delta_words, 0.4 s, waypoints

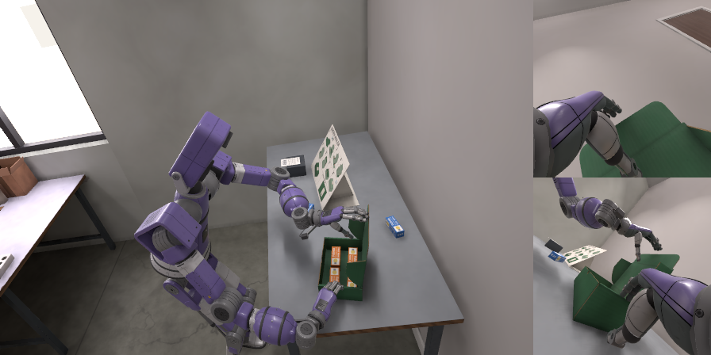R 49 1167 808, 42 70 58, 40 -71 58, 65, tips 15 7 124, 21 86 125, 4 88 125, -12 87 122. L 175 949 934, 83 46 -32, -43 89 17, 96, tips 15 12 123, 21 -105 124, 4 -106 125, -12 -107 122. Base. Camera 1226, -10 58 81, 98 17 0

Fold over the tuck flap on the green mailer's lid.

R left 2 down 16 near 1 tipnear 2 cw 1 tipleft 2 close 15t500500500i499490500m500477496r500500500 L right 30 down 20 near 10 tipnear 2 tipright 4t500500500i500500500m500500500r500500500 B500500500
